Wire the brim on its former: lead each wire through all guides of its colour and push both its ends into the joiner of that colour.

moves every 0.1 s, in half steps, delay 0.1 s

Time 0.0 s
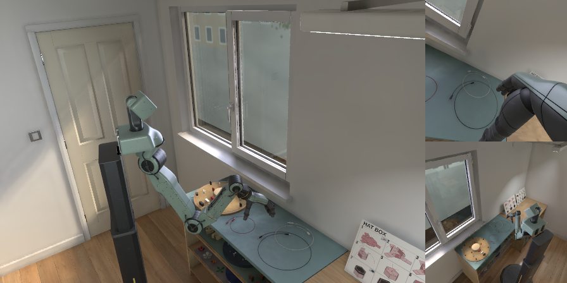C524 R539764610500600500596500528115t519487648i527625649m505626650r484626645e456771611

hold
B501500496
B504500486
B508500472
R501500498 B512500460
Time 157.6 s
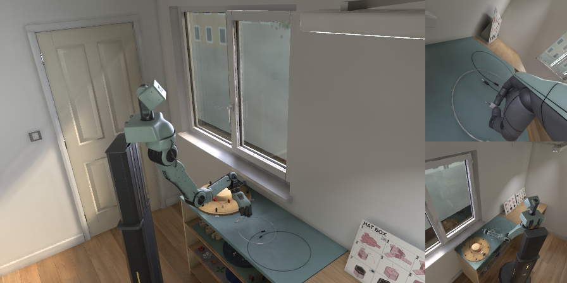C524 R530824687505599491543490411000t521544628i525565631m508554577r487552568e455760653

hold
hold
hold
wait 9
R504494501504502501500
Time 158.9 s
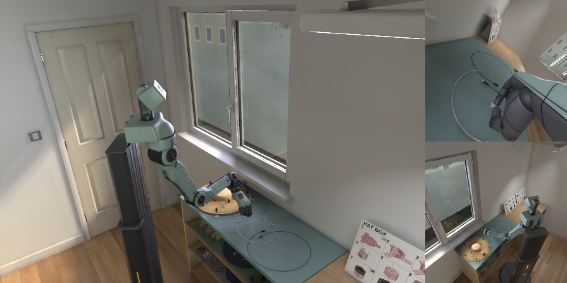C524 R530824687505599490543489411000t521544628i525565631m508554577r487552568e455760653

R510488506508502500500
R515478513513504501500
R521472518517508502500
R530462521525510502500
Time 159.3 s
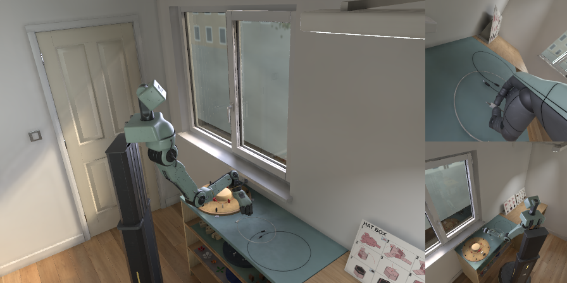C524 R532821688504600496542495409000t521544628i525565631m508554577r487552568e456760653

R535454526531510501500
R538446528531510501500
R539442525533510500500
R541436525533508500500
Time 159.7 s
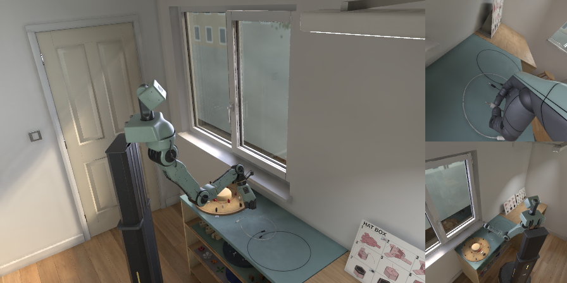C524 R540811695504598517534515407000t521544628i525565631m508554577r487552568e461758653

R541432525533508500500t504515492m500500499r500500499
R540428521535506500500
R542424519534506498500
R541420515532504496500
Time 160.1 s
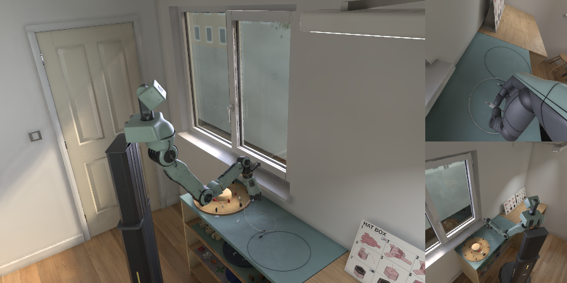C524 R549796701506591542529538412000t522544628i525565631m508554576r487552567e467755652

R536416512532504496500
R535412510532502494500
R534410506532500494500
R532408503532500494500
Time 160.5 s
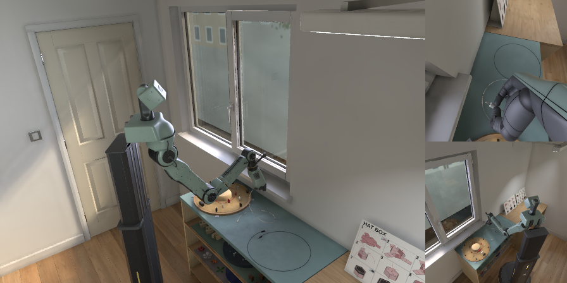C524 R558777705511578562528557423000t522544628i525565631m508554576r487552567e473753650

R527406500531500492500
R524404496529498491500
R521402493529498491500
R516402490526496489500
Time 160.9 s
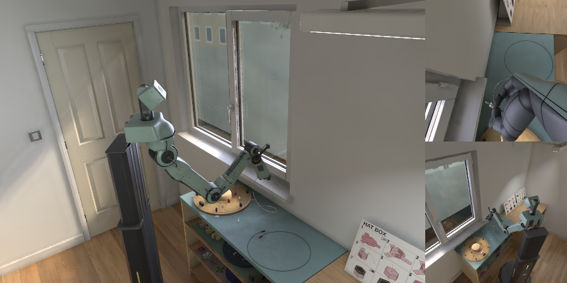C524 R564755706515561578533571438000t522544628i525565631m508554576r487552567e480750647

R511404487526496489500
R506404484526494489500
R502404481524494488500
R499404478521492486500
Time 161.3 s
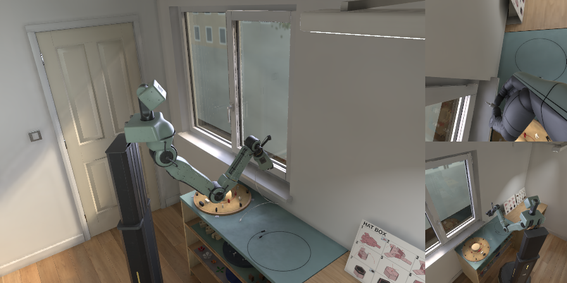C524 R567733703517543589541579454000t522544628i525565631m508554576r487552567e485747643

R494404477521492486500
R488406476521492486500
R483406473521490485500
R478408470518490483500
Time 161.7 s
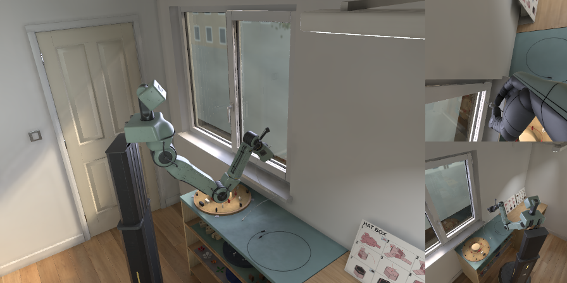C524 R565711699515526595551580469000t522544628i525565631m508554576r487552567e491744639

R472410470517490484500
R465412467516488482500
R459414467514486480500
R453420466512486481500
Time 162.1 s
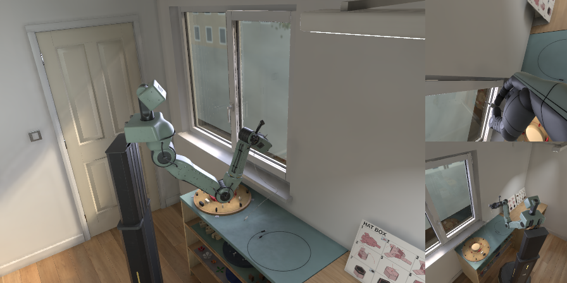C524 R559690692511512599564575484000t522544628i525565631m508554576r487552567e496741633

R448424465511486479500
R442428465509486479500
R436432466507484478500
R428440466504484476500
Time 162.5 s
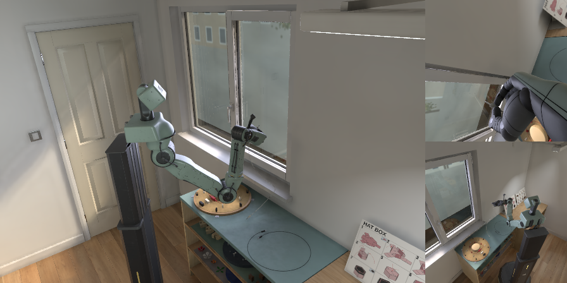C524 R547672685502504600576565496000t522544628i525565631m508554576r487552567e500737626

R424450467502484477500
R420456468501484477500
R421464470499484478500
R430472474499484480500
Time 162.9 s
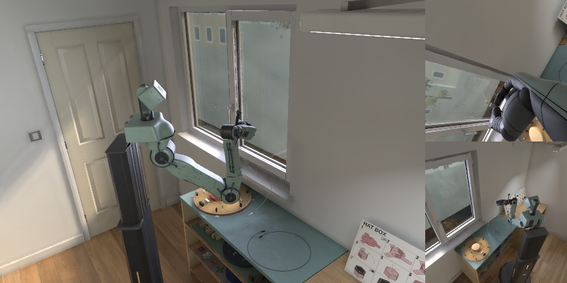C524 R529660678492503600586551505000t522544628i525565631m508554576r487552567e505733618

R444480481498486484500
R462488487497490488500
R478492493498494492500
R489496499
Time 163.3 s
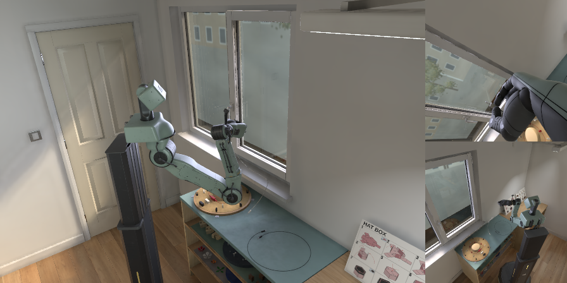C524 R516656673484507598591539512000t522544628i525565631m508554576r487552567e507729611

hold
R500500500
hold
hold
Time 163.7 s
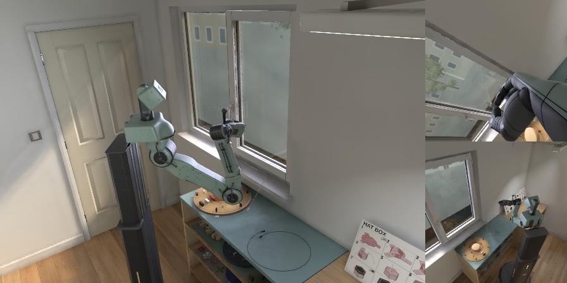C524 R514656673483507598592538513000t522544628i525565631m508554576r487552567e507729611

hold
hold
hold
R498500507500498500500
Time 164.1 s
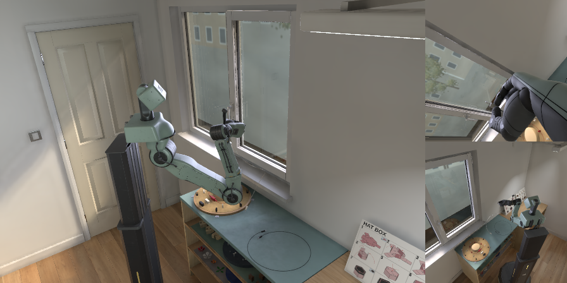C524 R514656673483507598591538513000t522544628i525565631m508554576r487552567e507729611

R495498514500496500500
R490498525502492500500
R484498537502490500500
R478500553500486500500t504515493i503484489
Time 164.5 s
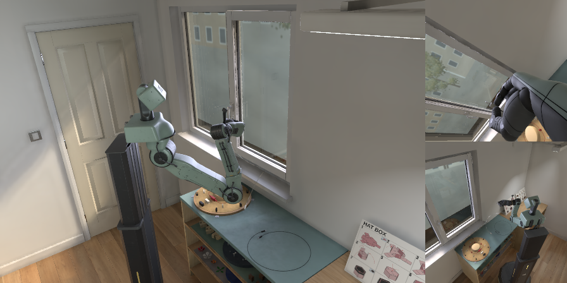C524 R514655675481507598591538515000t522544628i525565631m508554576r487552567e507729613

R470498563500482500500
R464498573500478500500
R460498578500478500500
R452498580500476500500
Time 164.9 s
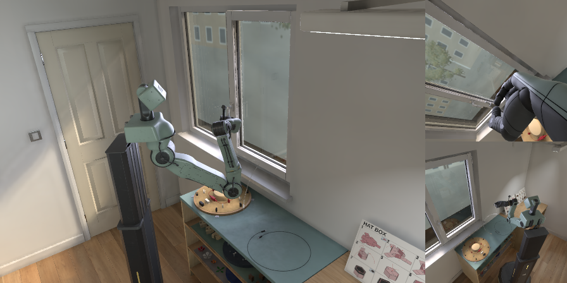C524 R507655689466507594588538529000t522544628i525565631m508554576r487552567e507729627

R447498579500476500500
R445500576500478500500
R440500573500478500500
R437500569500476500500
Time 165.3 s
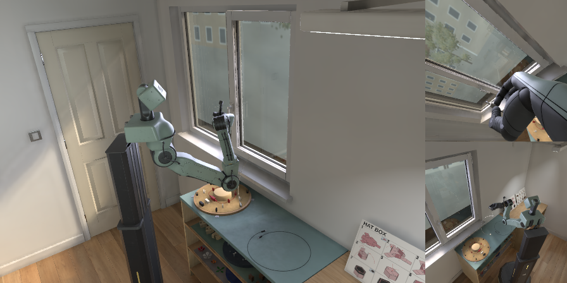C524 R495655707450507586581538544000t522544628i525565631m508554576r487552567e503729644

R434500568500476500500
R431502564500478500500
R430502560500480500500
R432500552500480500500
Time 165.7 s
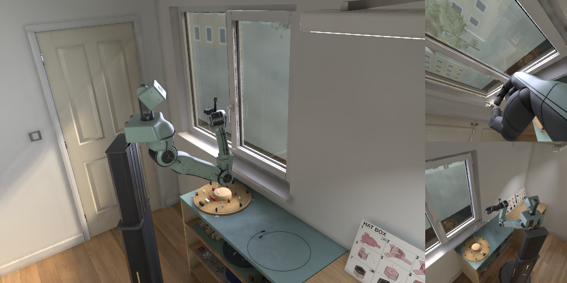C524 R482655720437507577573538557000t522544628i525565631m508554576r487552567e496729660

R439500544500482500500
R451500535500486500500
R461502526500490500500
R473502517500494500500
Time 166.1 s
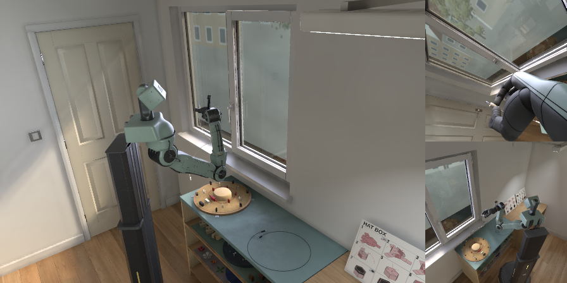C524 R466655732425507566563538567000t522544628i525565631m508554576r487552567e488729671

R483500508500496500500
hold
R500500500
hold
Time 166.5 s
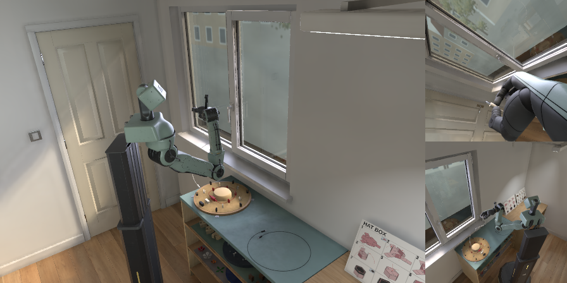C524 R461655734423507563561538570000t522544628i525565631m508554576r487552567e485730674

hold
hold
hold
hold
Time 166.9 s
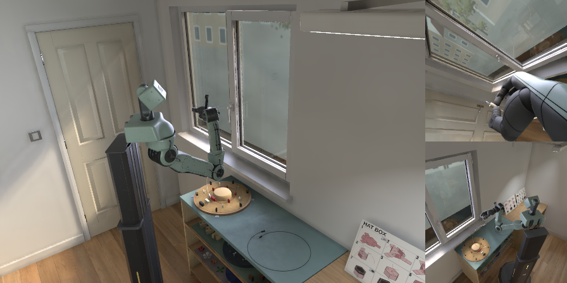C524 R462656735423507563561538569000t522544628i525565631m508554576r487552567e485730674

hold
hold
hold
Rt505515493
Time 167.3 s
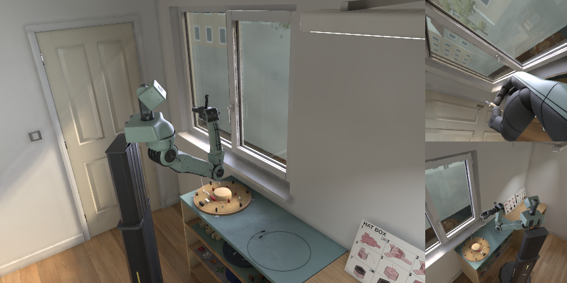C524 R462656734423507564561538569000t522544628i525565631m508554576r487552567e485730674

hold
hold
hold
hold
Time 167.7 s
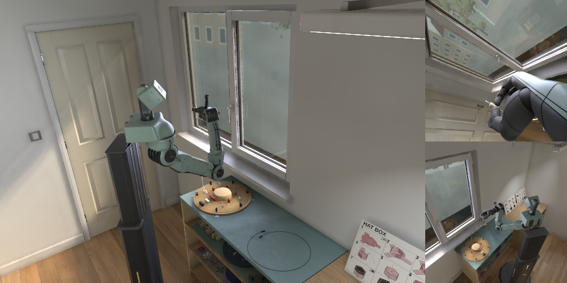C524 R462656735423507564561538569000t523544629i525565631m508554576r487552567e485730674

hold
hold
hold
hold
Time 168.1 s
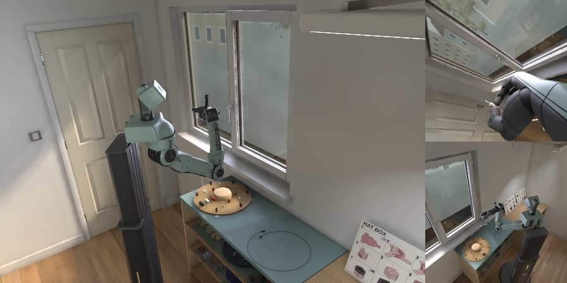C524 R462656735423507564561538569000t524544629i525565631m508554576r487552567e485730674

hold
hold
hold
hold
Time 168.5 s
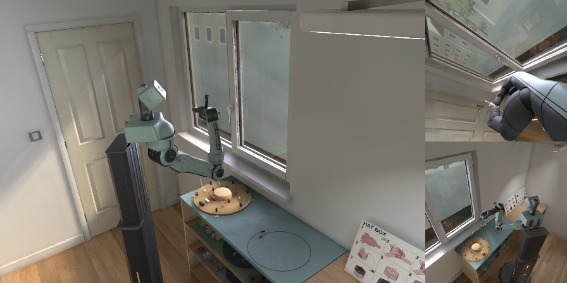C524 R462656735423507564561538569000t524544629i525565631m508554576r487552567e485730674

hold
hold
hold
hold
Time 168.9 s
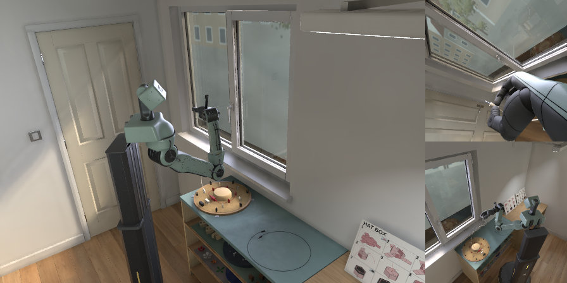C524 R462656735423507564561538569000t524544629i525565631m508554576r487552567e485730674

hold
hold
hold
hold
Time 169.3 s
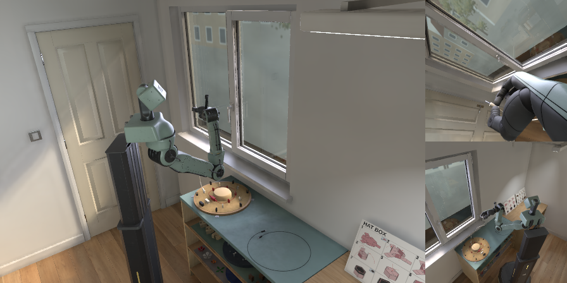C524 R462656735423507564561538569000t524544629i525565631m508554576r487552567e485730674

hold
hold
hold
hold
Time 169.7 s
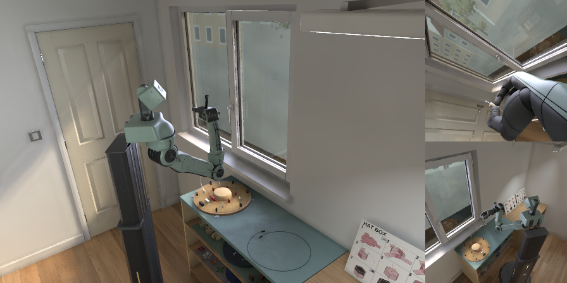C524 R462656735423507564561538569000t524544629i525565631m508554576r487552567e485730674

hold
Rt502515493
hold
hold
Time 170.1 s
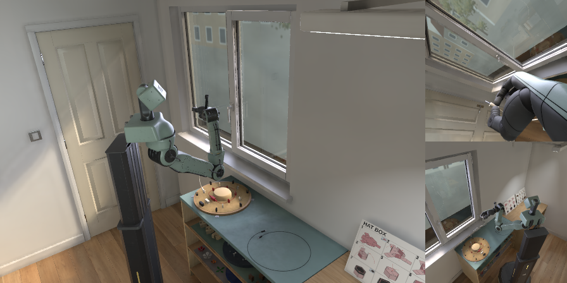C524 R462656735423507564561538569000t524544629i525565631m508554576r487552567e485730674

hold
hold
hold
hold
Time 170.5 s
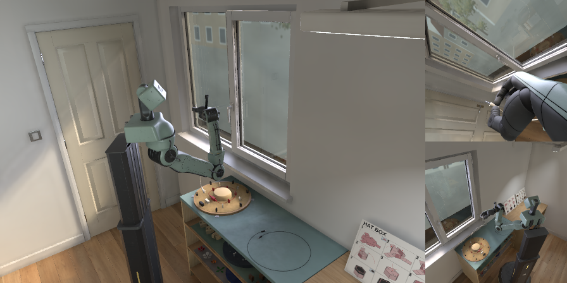C524 R462656735423507564561538569000t524544629i525565631m508554576r487552567e485730674

hold
hold
hold
hold
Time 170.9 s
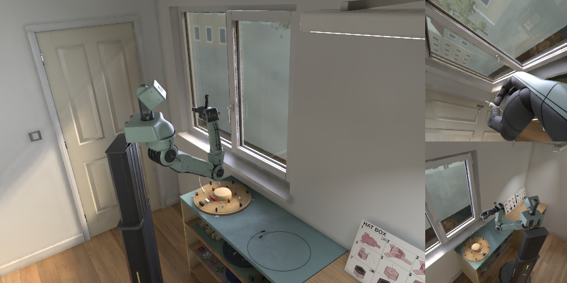C524 R462656735423507564561538569000t524544629i525565631m508554576r487552567e485730674

hold
hold
hold
R499502502
R497506505500502500500t501515492
